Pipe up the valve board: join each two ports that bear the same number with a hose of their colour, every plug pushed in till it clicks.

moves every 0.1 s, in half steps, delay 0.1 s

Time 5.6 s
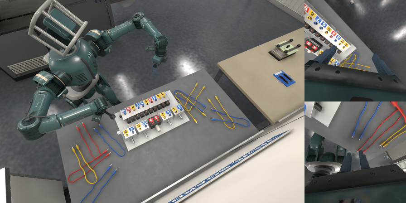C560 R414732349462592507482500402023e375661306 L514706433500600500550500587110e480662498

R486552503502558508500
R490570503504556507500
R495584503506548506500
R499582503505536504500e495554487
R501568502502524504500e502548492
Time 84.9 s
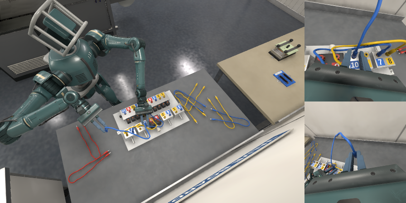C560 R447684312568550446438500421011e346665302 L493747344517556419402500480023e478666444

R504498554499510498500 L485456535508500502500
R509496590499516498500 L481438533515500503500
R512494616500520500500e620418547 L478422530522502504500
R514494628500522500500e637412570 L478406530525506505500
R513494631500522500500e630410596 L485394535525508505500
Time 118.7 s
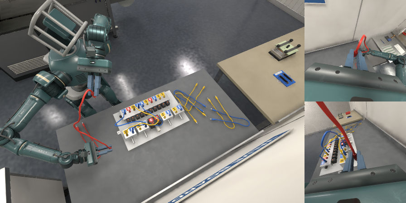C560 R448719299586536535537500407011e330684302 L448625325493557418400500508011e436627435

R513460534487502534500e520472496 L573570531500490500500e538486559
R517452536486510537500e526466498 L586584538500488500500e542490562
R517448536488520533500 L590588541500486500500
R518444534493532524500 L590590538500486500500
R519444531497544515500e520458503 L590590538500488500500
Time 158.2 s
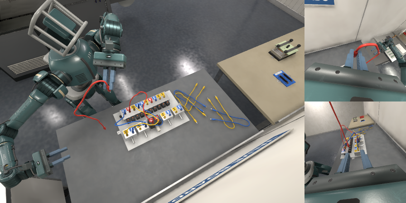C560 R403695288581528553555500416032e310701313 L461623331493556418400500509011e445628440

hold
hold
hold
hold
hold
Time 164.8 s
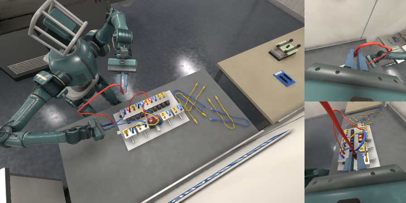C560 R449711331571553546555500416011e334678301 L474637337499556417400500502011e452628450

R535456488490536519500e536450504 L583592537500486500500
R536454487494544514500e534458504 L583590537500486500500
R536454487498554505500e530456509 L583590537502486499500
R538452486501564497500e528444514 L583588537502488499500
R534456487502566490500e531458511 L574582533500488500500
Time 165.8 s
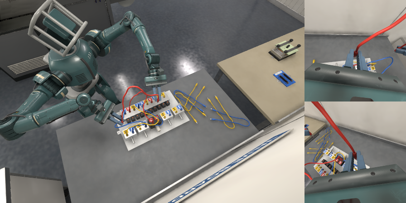C560 R466688324577553465459499409011e357657305 L512684354515557419402500481011e471641465

R509476491495538487500 L518620508
R503490494496518493500 L505620502502498499500
R501498497499506498500 L500618500
L497618499
L500616500
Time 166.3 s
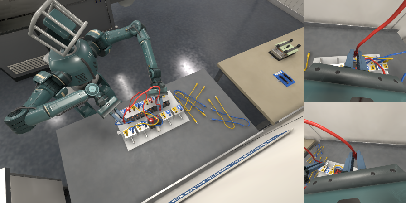C560 R468684322570546445438501421011e369651309 L515718355517557419402500479011e481658464

R500500500 L500610500
L500596500
L500568500
L500540500
L500520500
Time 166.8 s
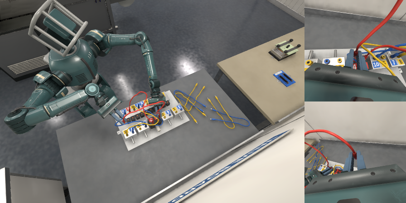C560 R469684322570546445438501421011e369651309 L515740355517557419402500479011e485672461

L500508500
hold
hold
hold
hold
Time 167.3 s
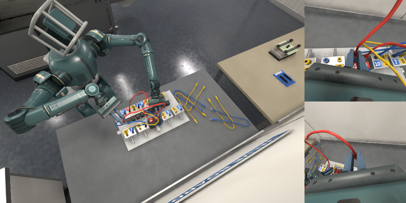C560 R468684322570546445438501421011e368651309 L515741355517557419402500479011e485673461

hold
L503496505
L506494511
L508502516
L508512514
L503518505
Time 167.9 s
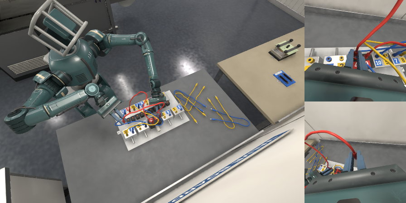C560 R468684322570546445438501421011e368651309 L517741358517557419402500479011e485674464

L497516495
L490512485
L485506481
L483500477
L483498477
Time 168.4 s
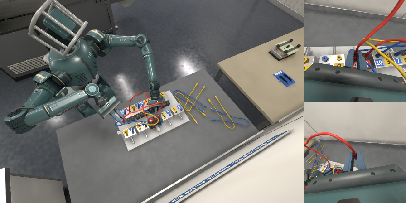C560 R468684322570546445438501421011e368651309 L515744355517557419402500479011e485675461

L491500487
hold
L504498507
L508496511
L507496510
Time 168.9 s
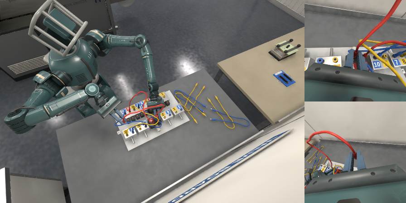C560 R469684322570546445438501421011e368651309 L513744354517557419402500479011e484674458

hold
L501500502
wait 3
L500502500
L500504500499500498500
L500510500
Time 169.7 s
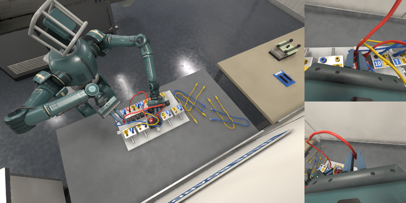C560 R468684322570546445438501421011e368651309 L514743354517557419402500479011e485674460

L500516500
L500522500
L501528502503500501500
L500536500505500502500
L500540500507500501500
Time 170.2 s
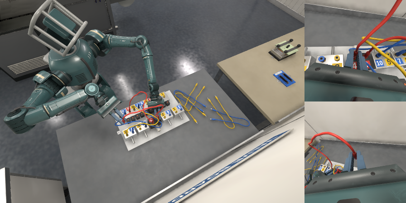C560 R468684322570546445438501421011e368651309 L514746354518556419402501479011e485677460

L500544500
L502544499
L502548499508502502500
L502552499
L500540500
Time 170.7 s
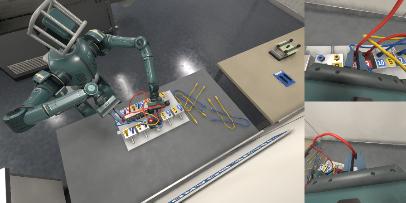C560 R468683323570546445438501421011e369651309 L514748354518556419402501479011e485679459

L501526502505500502500
L501512502
L501500502503500501500
L500498500
L500496500500500500500
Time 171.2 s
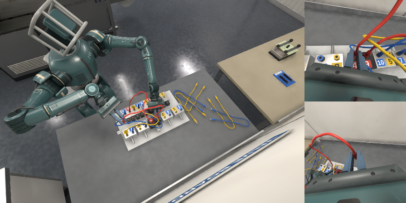C560 R468684322570546445438501421011e368651309 L514748354517556419402500479011e485678460

hold
hold
L501498502500500500512
hold
L498496513
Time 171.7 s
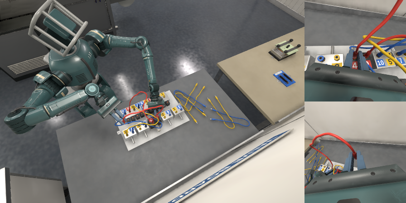C560 R468684322570546445438501421011e368651309 L514747354517556419402500479019e485677460

L493486522
L493468529504500503500
R500500504 L494452531508500502500
R510500522500498500500 L497432524518502504500
R524498549500496500500 L500418516522504504500
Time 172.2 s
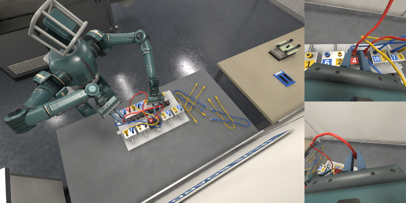C560 R469684323570546445438501421011e369651309 L513739361516560422402500479023e484669464

R538496580500494500500e564470539 L509400513525506505500
R548496603500494500500e578466553 L516394514525510505500
R552494615499492498500e586470563 L524386515522512504500e490476507
R553496617500492500500e583480567 L530386518522514504500e499496503
R554496614500490500500e581484570 L537388523520512503500e496498488
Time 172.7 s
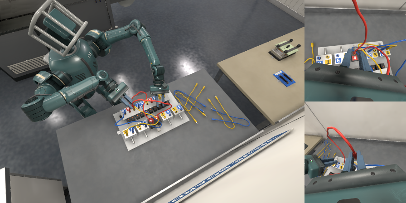C560 R480683346573546449443500418011e385644320 L517712364508575435401500487023e478653464

R554496614500490500500e575488578 L539390522514514501500
R552496615500492500500e570492580 L552398525500510500500
R553496617500492500500e567500584 L568406530484506500500
R554506614500492500500e564508586 L584424535465498498500
R551520609499490498500e559516584 L591440535453494498500
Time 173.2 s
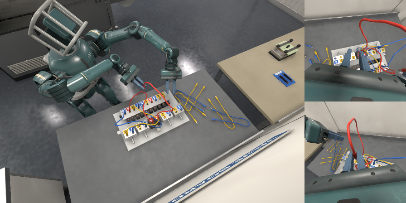C560 R494682376576546455449500414011e405642341 L531685371503575434400500496023e478653461

R541554589e553530569 L589456534448492496500
R531586563501494497500e549542553 L580466532450492495500
R520608533 L560478523461492496500
R508614511500498500500 L539486513474494498500
R500618500 L516492505
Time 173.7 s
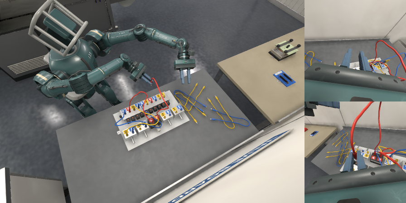C560 R502701394579545458453501412011e418650357 L550676379510544411401500489023e484664469

R499618498 L505498502
R500616500e527560513
R501614502e526562518
R500608500e522560520
R500600500e518570508 L500500500
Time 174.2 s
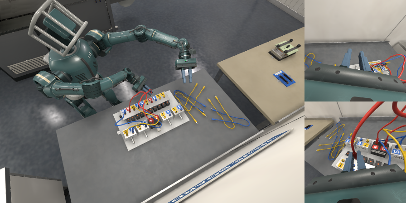C560 R502732394579546458453500412011e426666360 L551675379510541409401499488023e484666469

R500576500e513568500
R502550499e507550496
R502524499e503526496
R500510500e502512499
Re501500502
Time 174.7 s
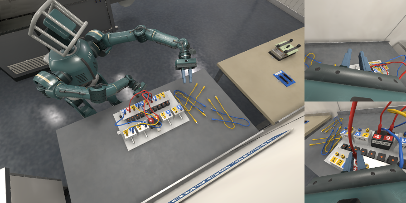C560 R502746394579546459453500412011e429680361 L551675379510541409401499489023e484666469

R499500498
hold
hold
hold
hold
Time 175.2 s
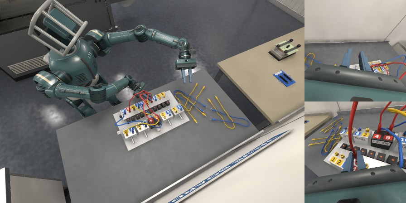C560 R502746394579546459453500412011e429680361 L551675379510541409401499489023e484666469

hold
R504504503
R507510505499500503500
R506516506
R502520504
R500522500
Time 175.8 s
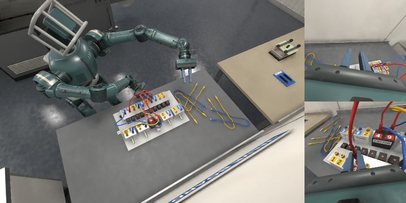C560 R503748395578547458453499412011e430681362 L551675379510541409401499488023e484666469

R500520500
R501524502
R500528500501500502500e502530499
R500536500503500505500e498538492
R500540500504500507500e499534494
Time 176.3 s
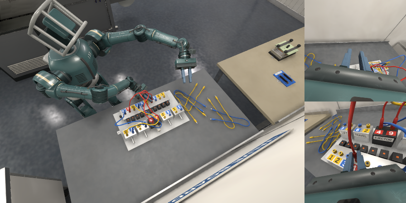C560 R503753395578545458453500412011e430686363 L551674379510541409401500489023e484665469

R502544499e499528498
R502548499e499528498
R502550499
R502546499
R502536499
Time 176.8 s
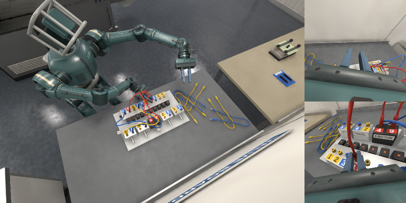C560 R503754395579544457452500412011e430690363 L550674379510541409401500489023e484666469

R500522500
R500510500505498509500
R500498500503498505500
R500494500
R500494500501500502500
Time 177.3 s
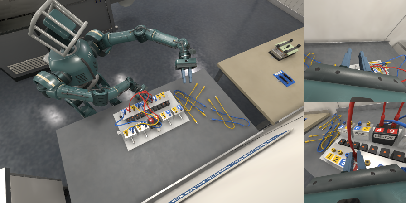C560 R503754395578546458453500412011e430689361 L552675379510541409401499489023e484666469

hold
hold
hold
R498496501499500498512 L498500501499500498509
R496496502
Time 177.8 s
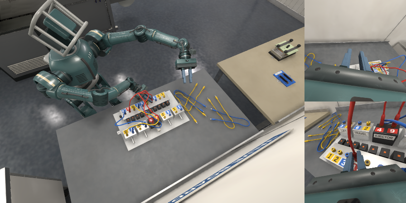C560 R503754395578547458453499412012e430689361 L552675379510541409401499489023e484666469

R487496509
R480488513503500501500
R472470515505500504500
R471452513506500508500
R479430511508500514500e491444480 L500500500
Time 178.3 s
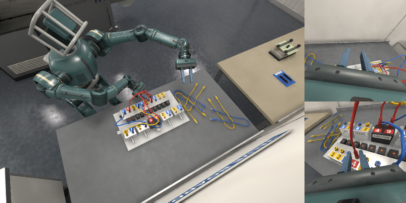C560 R498747398577549460453501412023e429684359 L551675379510541409401500489032e484666470

R486412508510500519500
R493392504512500523500
R494382501512500523500
R496378500511500521500
R498376501510500519500 L498500501
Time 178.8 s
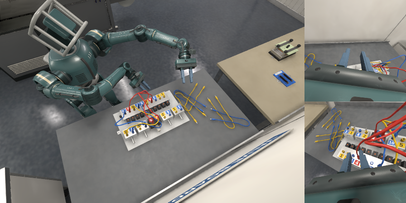C560 R496719399566566466453501412023e425667353 L551675379510541409401500489032e484666470

R499372498510500519500 L482500509503494501500
R494376494509498518500 L462500522508488502500
R482390475506496515500 L440502536513482502500
R475408457504492512500 L426504544514478501500
R465432430502488504500 L415506550515476503500
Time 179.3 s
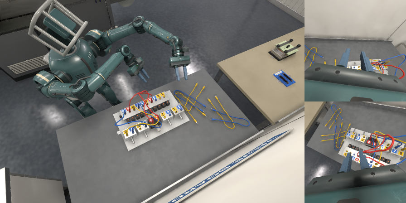C560 R494692395557577472455500411023e420657351 L543675385519546413402500478032e482660483

R453456407499484498500 L407508552516476505500e440432579
R443474390496482493500e419500382 L402508554517474507500e436440571
R442484386497482490500e408512383 L400508555516472509500e438450562
R442488386497480490500e401524390 L406508557516472509500e443464555
R442490386498480492500e392534399 L409508555516474509500e455482551
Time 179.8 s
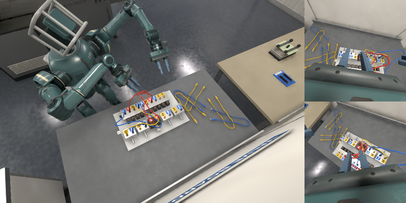C560 R479682367565574481471501404023e397656320 L516677400537559429411500454032e464642507

R442490386498480492500 L426508544514478509500e473498539
R443488388498482492500 L448504530510484506500e489506526
R443490390497482490500 L471502518506490503500e496508514
R445490393498482492500
R455492411499484494500
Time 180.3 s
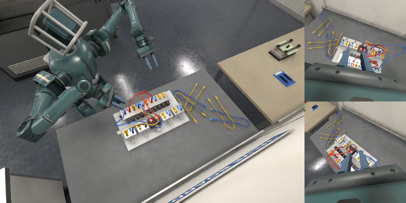C560 R464679338573568492488501401023e366668302 L504678408543566438418500443032e460643514

R469492437499490494500
R484496466498494496500 L500502500
hold
hold
hold
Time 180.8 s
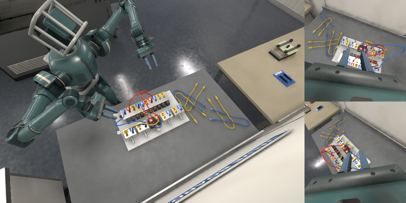C560 R459678329575565496494500400023e357672300 L504678408543566438418500443032e460643514

R500500500
hold
B500502498
B500504496
B500506495
B500508494
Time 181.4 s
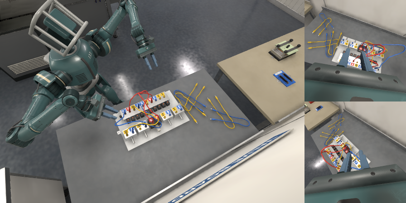C560 R459678329575566495493500400023e357672301 L504678407542566438417500444032e461643514

B500510492
B501512490
B501514488
B501515486
B500517485
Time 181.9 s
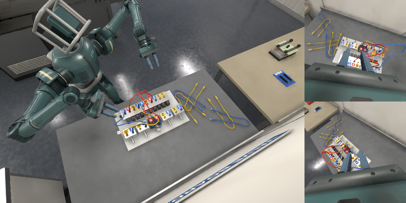C560 R459678332575566492489500401023e355672307 L507678408540566436415500447032e468643516

B500519484
B501521482
B501523480
B501524479
B501526478
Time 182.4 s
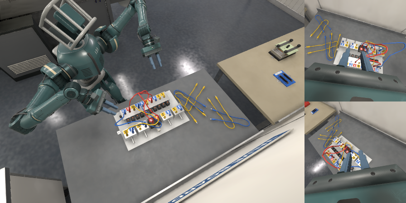C560 R458678335574566487483500401023e353672315 L511678408536566434412500452032e477643518

B502527477
B502529475
B501530474
B501532473
B501533472
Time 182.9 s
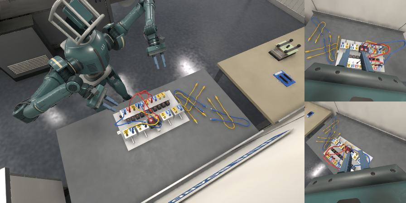C560 R457678340573566481474500403023e351672329 L516678408530566431408500460032e492643520

B502534471
B502535470
B502537469
B502538467
B502538467
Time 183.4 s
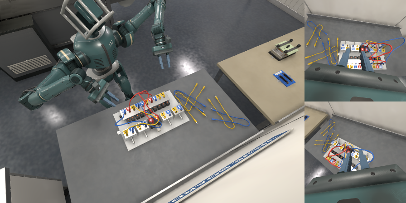C560 R457678347570566472463500407023e351672351 L524678408522566428404500471032e515643522

B502539466
B502540466
B503541465
B503541465
B502541464
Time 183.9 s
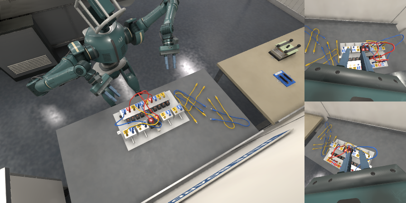C560 R458678354566566463452500413023e353672371 L532678406512566426401500484032e537643520

B502542464
B502542464
B503543464
B503543463
B503543463
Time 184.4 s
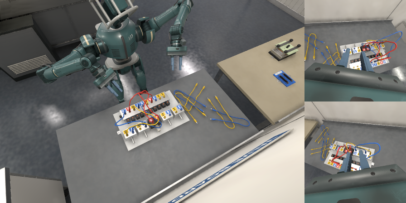C560 R459678361561566456442500419023e356672388 L539678403503566425400500495032e556643517

B502542463
B502542464
L500500500 B502542464
B502541465
B502541465
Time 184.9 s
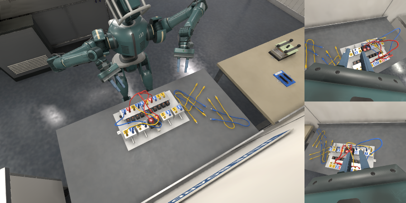C560 R462678368555566448431500427023e363672409 L546678400493566425400500509032e578643510

B503541465
B503540465
B502539466
B502539467
B502538468
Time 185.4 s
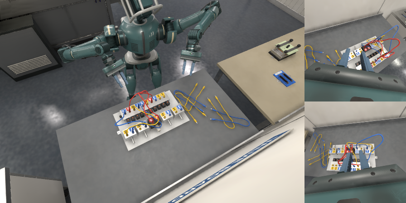C560 R465678374548566442423500437023e373672427 L553678395484566427402500521032e598643500

B502537468
B502535469
B502534470
B501533472
B501533473
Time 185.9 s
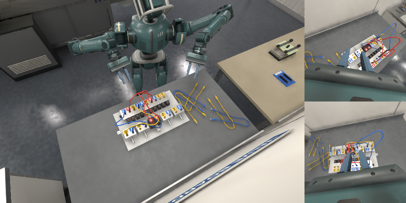C560 R468678380541566437416500446023e383672443 L558678390476566429405500532032e615643490

B501531474
B502529475
B502527476
B501526477
B501525479
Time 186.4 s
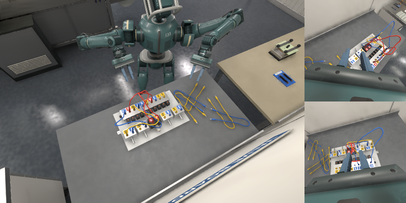C560 R472678384535566433411500454023e393672455 L562678386469566431409500541032e629643480

B501523480
B501522482
B501520483
B501518485
B500516486
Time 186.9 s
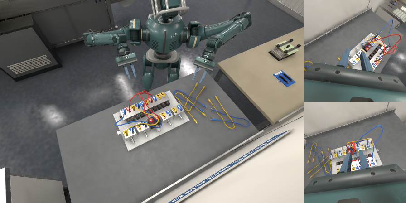C560 R475678386530566431408500460023e401672463 L565678383465566434412500547032e638643471

B500514488
B500512489
B501510491
B500508493
B500506495
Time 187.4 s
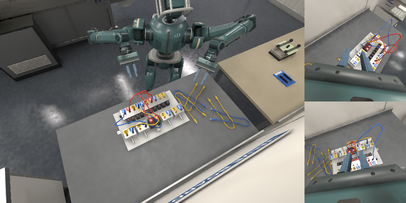C560 R476678388527566430407500464023e407672469 L566678380462566435414500551032e644643465

B500505496
hold
hold
hold
hold
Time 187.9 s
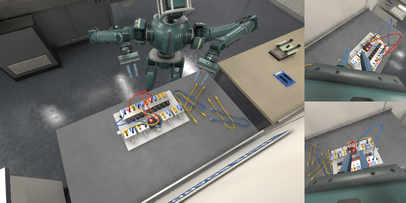C560 R477678388527566430407500464023e408672469 L567678380461566435414500551032e645643464

hold
hold
L515514494505490497491e500504496
L531528490511478494500e501508488
L548542484517464493500e498510479
L559550482523454492500e494512472
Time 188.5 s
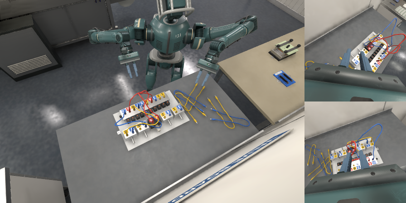C560 R476678388527566429407500464023e408672469 L571682379470570435409500542023e645644462

L561556483528450492500e490516464
L560554484528450494500e488518461
L558552485528452497500e487522459
L555550489529452498500e485518463
L552548491530452502500e484516466
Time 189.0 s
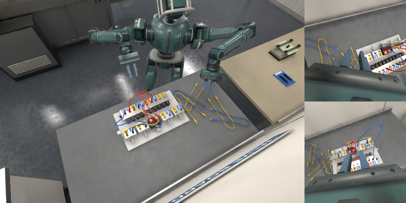C560 R477678388527566429407500464023e408672469 L586696375500586448400499499023e642649452

L549546490530452505500e486520465
L549546490529452507500e487522466
L547546491528452510500
L545544492527452513500
L543544491528452514500
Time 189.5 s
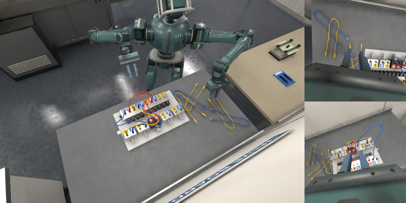C560 R477678388527566429407500464023e408672469 L598707372511596473408499460023e639653446

L543544491526452518500
L540544490524452519500
L540542490522452520500
L536544487519452524500
L536550487516452526500
